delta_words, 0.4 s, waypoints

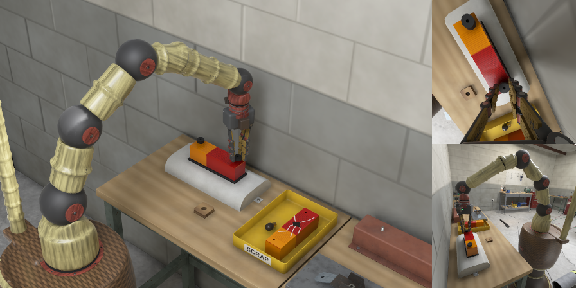R 70 1322 1825, 0 100 0, 91 0 42, 24. Camera 1460, 0 57 82, 100 0 0

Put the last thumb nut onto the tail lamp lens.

R left 1 cw 48 open 10
